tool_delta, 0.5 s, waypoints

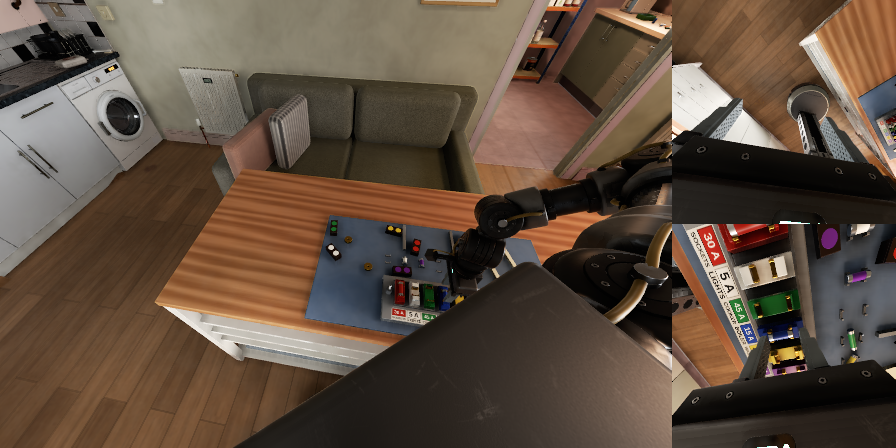R 316 653 307, 0 100 0, 16 0 99, 41. L -577 171 79, 0 100 0, 88 0 48, 110. Base. Head -29 50. Camera 739, 0 76 64, 100 0 0

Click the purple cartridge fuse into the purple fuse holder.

R542623520500500500505 L500500500 B500500500
